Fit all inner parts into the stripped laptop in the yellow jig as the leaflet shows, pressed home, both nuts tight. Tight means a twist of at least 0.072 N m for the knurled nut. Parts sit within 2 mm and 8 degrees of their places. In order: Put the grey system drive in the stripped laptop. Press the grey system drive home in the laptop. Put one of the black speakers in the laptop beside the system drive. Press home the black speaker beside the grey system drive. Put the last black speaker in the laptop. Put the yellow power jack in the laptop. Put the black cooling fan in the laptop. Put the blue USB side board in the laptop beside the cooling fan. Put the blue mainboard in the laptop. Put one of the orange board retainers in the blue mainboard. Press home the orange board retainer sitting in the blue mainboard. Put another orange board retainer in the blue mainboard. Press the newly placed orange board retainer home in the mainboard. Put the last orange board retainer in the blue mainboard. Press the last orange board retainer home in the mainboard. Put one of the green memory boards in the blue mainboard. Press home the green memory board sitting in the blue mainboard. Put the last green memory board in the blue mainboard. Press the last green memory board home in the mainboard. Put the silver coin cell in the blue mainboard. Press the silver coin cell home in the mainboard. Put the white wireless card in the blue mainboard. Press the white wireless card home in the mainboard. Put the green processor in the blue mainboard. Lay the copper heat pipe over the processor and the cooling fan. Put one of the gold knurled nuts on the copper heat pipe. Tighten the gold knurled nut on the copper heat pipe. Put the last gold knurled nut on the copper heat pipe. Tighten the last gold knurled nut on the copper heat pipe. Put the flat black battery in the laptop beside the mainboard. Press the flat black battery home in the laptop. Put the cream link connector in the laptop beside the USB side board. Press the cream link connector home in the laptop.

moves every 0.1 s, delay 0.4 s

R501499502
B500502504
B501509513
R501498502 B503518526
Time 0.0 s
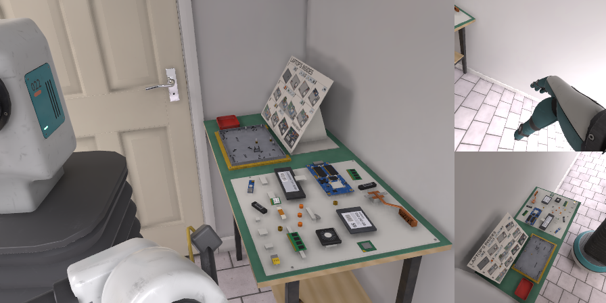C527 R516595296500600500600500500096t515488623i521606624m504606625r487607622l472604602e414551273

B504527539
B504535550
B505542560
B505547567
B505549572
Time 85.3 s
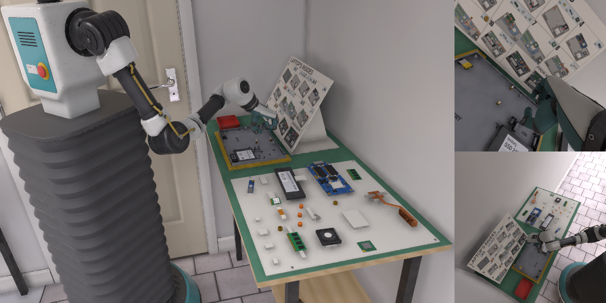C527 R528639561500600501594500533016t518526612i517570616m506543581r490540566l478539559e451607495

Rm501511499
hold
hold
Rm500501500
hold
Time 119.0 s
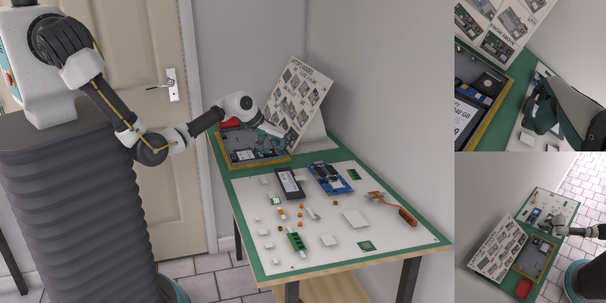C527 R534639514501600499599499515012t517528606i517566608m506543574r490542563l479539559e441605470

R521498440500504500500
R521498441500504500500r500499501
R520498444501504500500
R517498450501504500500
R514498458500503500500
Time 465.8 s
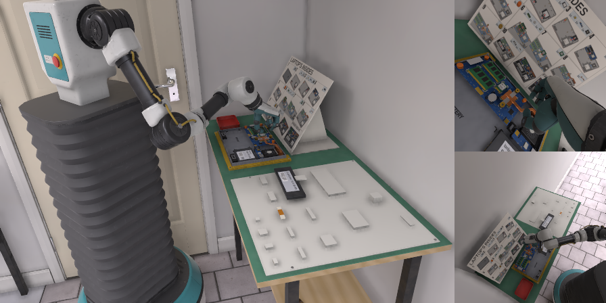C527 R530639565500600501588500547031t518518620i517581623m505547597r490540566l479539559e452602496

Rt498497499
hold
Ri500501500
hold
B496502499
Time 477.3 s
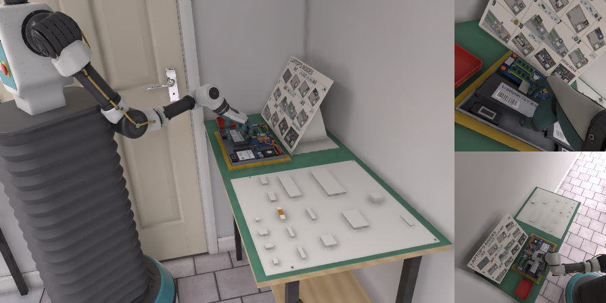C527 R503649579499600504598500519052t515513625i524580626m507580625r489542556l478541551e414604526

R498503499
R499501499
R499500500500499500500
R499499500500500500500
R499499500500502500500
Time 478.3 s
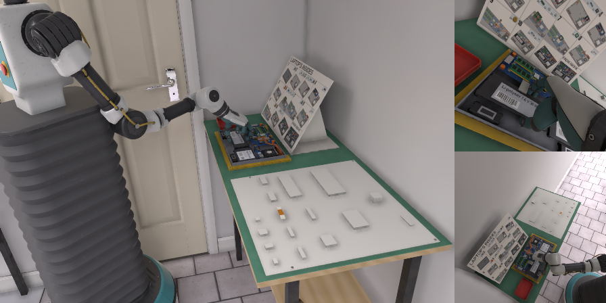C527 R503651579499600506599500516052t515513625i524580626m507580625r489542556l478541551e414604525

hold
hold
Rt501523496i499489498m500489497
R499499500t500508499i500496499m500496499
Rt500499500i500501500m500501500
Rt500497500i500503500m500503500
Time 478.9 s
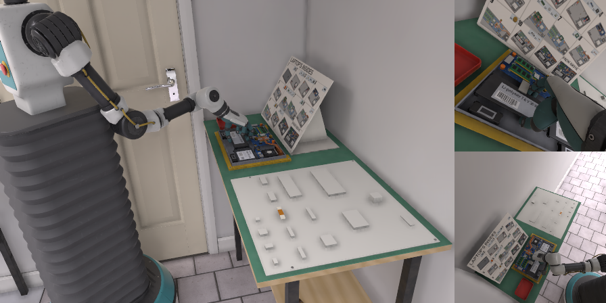C527 R503651579499600506598500517053t515512625i524580625m507580625r489542556l478541551e414605525

Rt500496500i500505500m500505500
Rt500496500i500506500m500506500r500500503l500500503
Rt500498500i500503500m499506500r500499504l500499503
Rm499507501r501498507l501498506
Rt500501500r500499504l501499503
Rm500507501r500500504l500500503
Rr500500502l500500502
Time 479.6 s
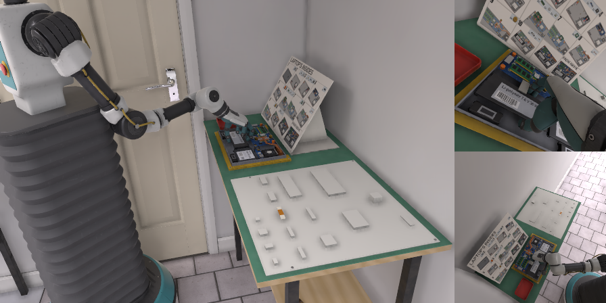C527 R503651579499600506598500517062t515507625i524586625m507583625r490542558l478541553e414605525

Rm500507500r500500502
Rr500500502
Rm500508500r500500502l501500501
hold
Rr500499501
Rm500509501l500499501
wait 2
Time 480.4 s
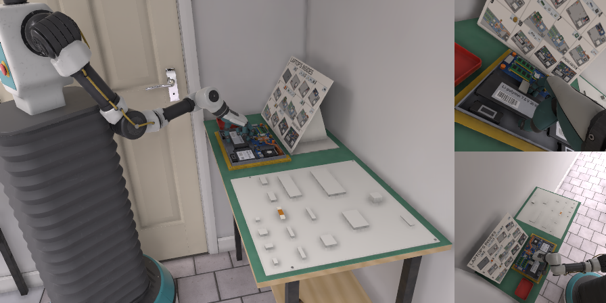C527 R503651578499600506598500517063t515508625i524586625m506585625r490540566l478539560e414605525

hold
Rm500509500
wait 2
R501494501m500510500
R501489501
R500488500
R499489502t500506500i500494500m500497501
R497492511497500500500t500512500i500488500m500489500
R496495520495500499500i500488500m500488500
R496498517496500499500t500510500i500489500m500488500
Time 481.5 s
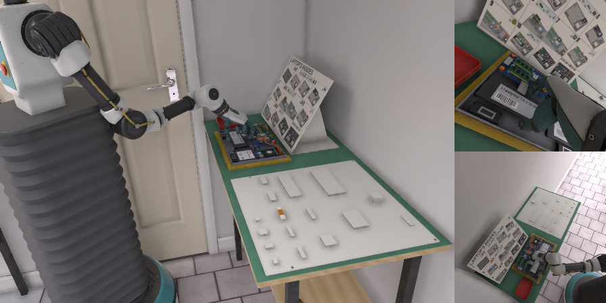C527 R503648579499600506599500517067t515508625i524586625m506594625r490540566l478539560e414605525

Rt500507500i500495500m500488500
Rt500502500i500496500m500488500
Rt500503500m500494500
Rt500500499m500499500
Rt501508498i499496499m500498499r500500499l501500499
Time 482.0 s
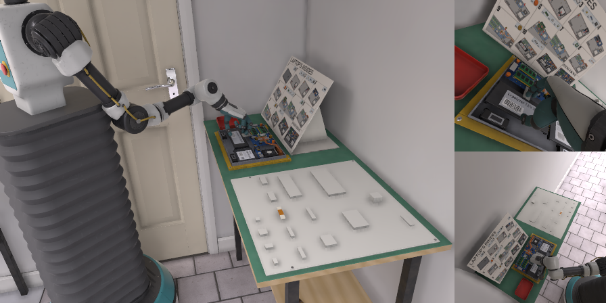C527 R502647584500600501599500517038t515521625i524571626m506578626r490540566l478539560e413602532

Rt500501500i500501500m500498500r500501500l501500500
Ri500501500
R498500500
R498502500
R499504500
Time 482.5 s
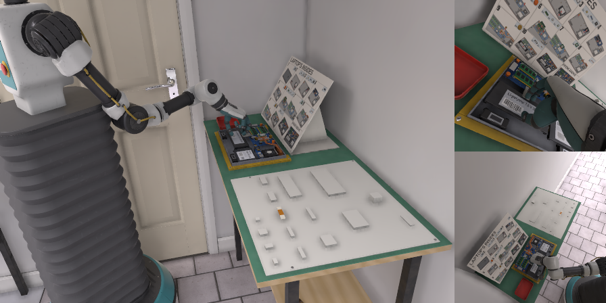C527 R502647584500600501599500517027t515527623i523567625m506570625r490540566l479539559e414602531

R499505500
R498508500
R497512499m500501500
R496515499i500502501
R496518498i500503501m500502501
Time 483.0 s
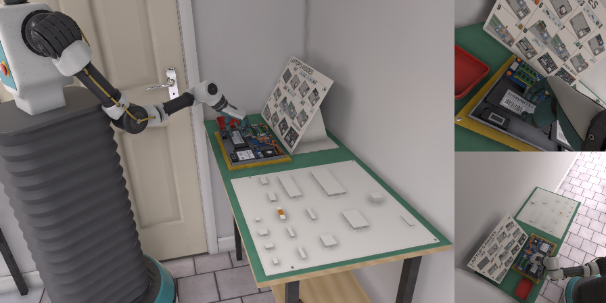C527 R502648584501600501598499517029t515524624i524568625m506568625r490541566l479539560e414602531

R495520498m500503501
R495522498i501505502
R494522498m501505502
Ri501506503m501506502
Ri501507503
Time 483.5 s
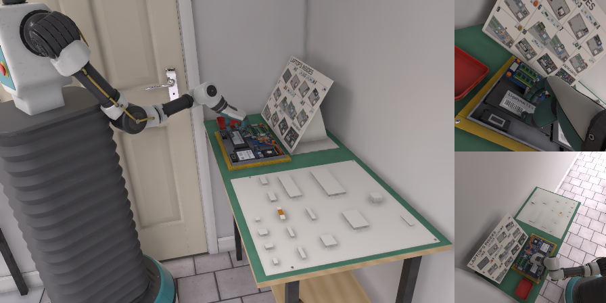C527 R503648585504600503598496517027t515524624i523566624m506567624r490541566l479539560e413602531

Ri501508503m501507503
hold
Ri502510503m500507503
R494521498t500498500i502513503m500511503
R495516498i502514503
R495508498t500498500i502515502m500512503
R496494497i502515501m500510502
R499481495
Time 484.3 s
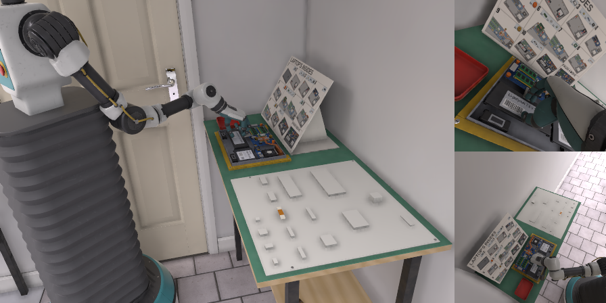C527 R503648585505600503598495517028t515524624i523566625m506567624r490541566l479539560e413603531

R505474487499499502500i500501500m500503500
R507478475499498501500i499492499m500495499
R510488459499498500500i499491499m500493499
R515494446500498500500m500494499
R519498439500497500500i499497500m500497499
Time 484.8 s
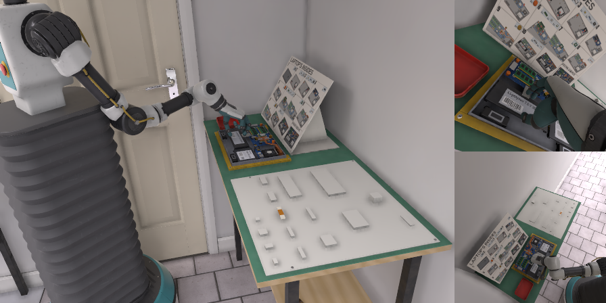C527 R503642582500600501598500518043t515522624i525582627m507579627r490541566l479539560e414603529

R520499437500497500500
R520499436500497500500i500499500
R519498438500497500500
R519498438500497500500
R518498438500498500500
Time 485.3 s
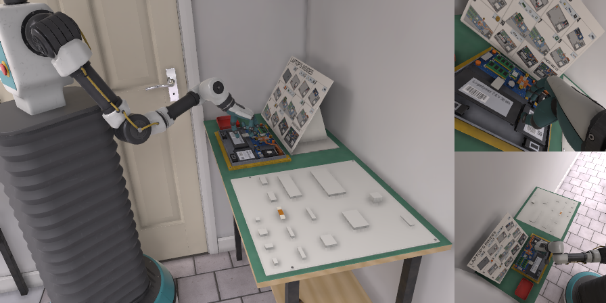C527 R511640557500600500598500522036t515522624i524572626m506572625r490541566l479539560e422604504

R518498441500498500500
R517498447500498500500
R514498457500498500500
R510498466
R506499478500499499500r500499500
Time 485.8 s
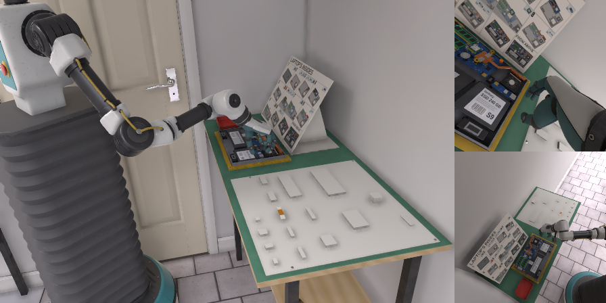C527 R523640524500600501596500527035t515522624i524572626m506572625r490541566l479539560e432592471

R503499487
R501498494
R500498498499500500500
hold
hold
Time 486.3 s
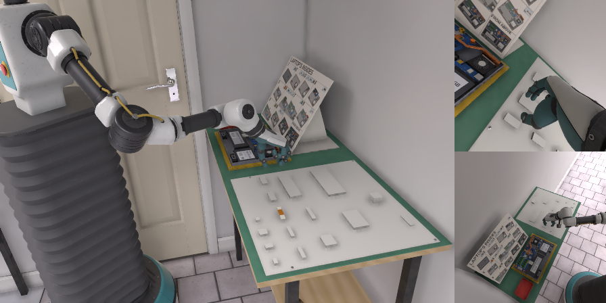C527 R530640504500600501595500530035t515522624i524572626m506572625r490540566l479539560e435581459

hold
R499499501
hold
R499499501
R499499501
hold
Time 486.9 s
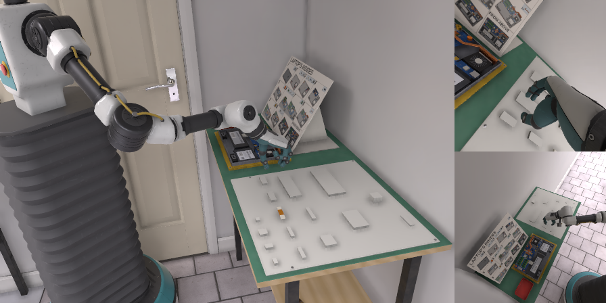C527 R530640504500600500595500530035t515522624i524572626m506572625r490540566l479539560e435581459

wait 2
Rt500496501i499505501m499496498
Rt500486502i497516502m499483487
Rt500474500i496527500m499475471
Rt500471498i495528497m500477456
Rt500478497i494518496m501487467
Rm501496482
Rm500499494
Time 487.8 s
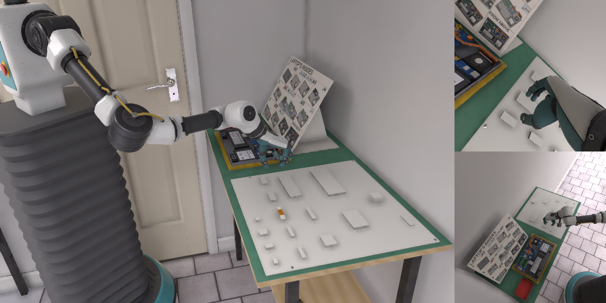C527 R530640504500600500595500530043t515514626i522582628m506561618r490540566l479539560e435582459

Ri499501500m500501495
hold
hold
hold
B499499498
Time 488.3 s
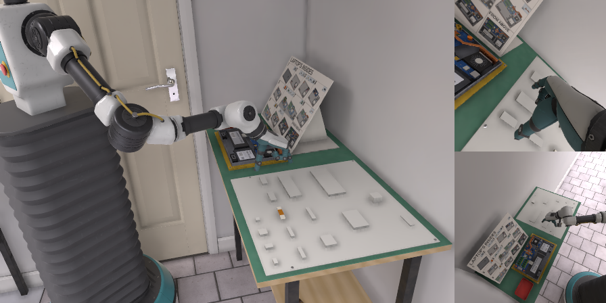C527 R530640504500600500595500530071t515488623i516605624m506543577r490540566l479539560e435582459

B498493489
B496484476
B494476463
B492471456
B492471456
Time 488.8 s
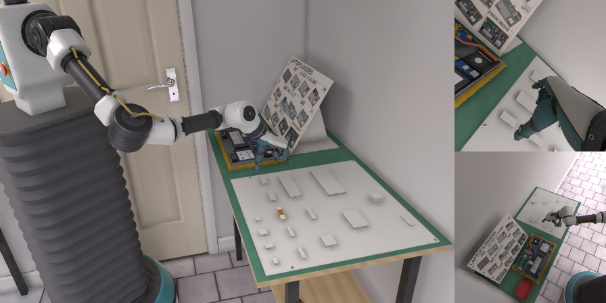C527 R530640501500600500596500529072t515488623i515606624m506544574r490540566l479539560e435582457

B493475462
B495484476
B498493490
hold
hold
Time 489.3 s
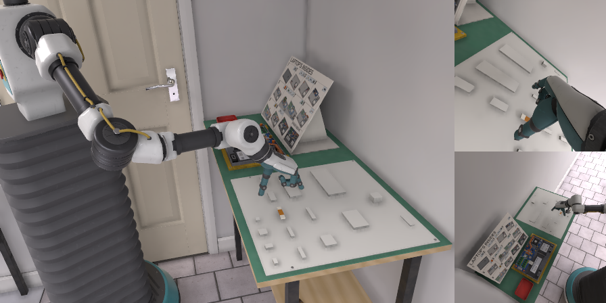C527 R531641461500600501599500514072t515488623i515606624m506544574r490540566l479539560e430581433

hold
hold
hold
hold
hold
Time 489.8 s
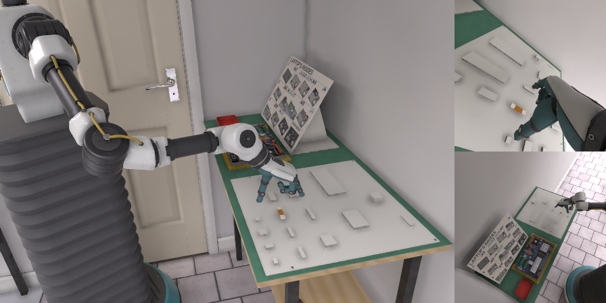C527 R530639458500600500599500513072t515488623i515606624m506544574r490540566l479539560e429581430

hold
hold
hold
hold
hold
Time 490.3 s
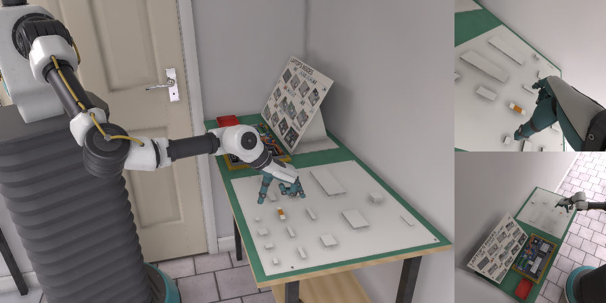C527 R530640457500600500599500512072t515488623i515606624m506544574r490540566l479539560e429582430

hold
R499504501500500499500t500516502i500489502
R498509501500500498500t500517500
R498515500500500497500t500515498i500487500
R498519500501500496500t500509493i500489493
R498516500501500496500t501511486i500489489
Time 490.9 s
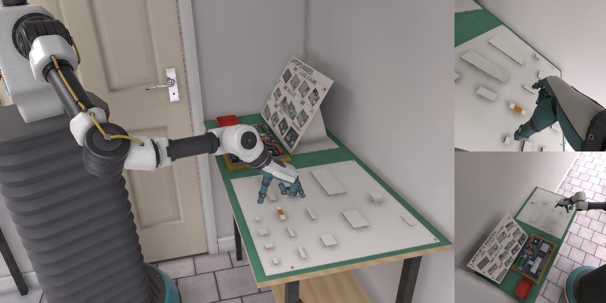C527 R530641457501600500599499512068t515490624i515603625m506544574r490540566l479539560e429582431

R498510501500500497500t501510485i501488483
Rt501511489i501490488
R499500501t501511494i501490493
Rt501510498i501490499
Rt500505499i500499499
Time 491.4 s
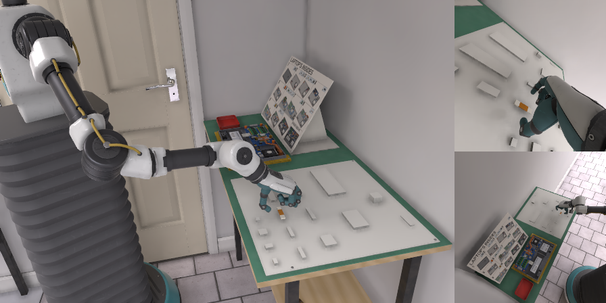C527 R530649457506600501599494512033t516514612i516581614m506544574r490540566l479539560e426587434

Rt500503499i501496498m500500498r500501498l500501499
R499498501t501503500i501495500m500499500r500501500l500501500
Rt500501501i500496501m500500501
Rt500501500i500496501m500500501r500500501l500500501
Rt500502500
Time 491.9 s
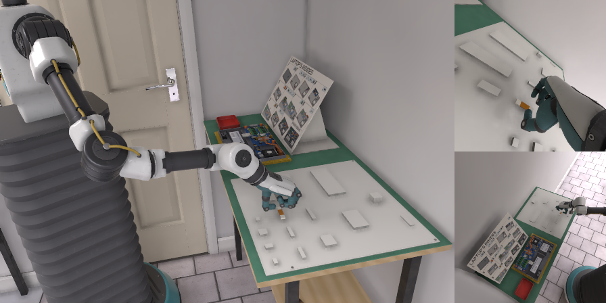C527 R530650457507600501599493512017t517525606i517571607m506544574r490540566l479539559e426587434

Rt500503498i501495498m500500499r500500499l500500499
Rt500502500i500499500m501500500r500499500l500499500
Rt501503499i501495499m500500499r500500499l500500499
Rt500499501i500501501m500500501r500499500l500500501
Rt500499501
hold
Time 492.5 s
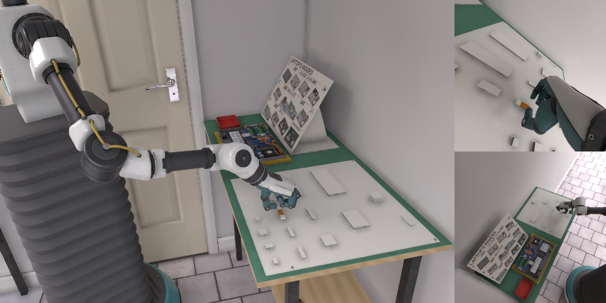C527 R530650457507600501599493512009t517530606i518564607m507543574r490540566l479539559e426587434

hold
Rr500501500
hold
hold
R500498501
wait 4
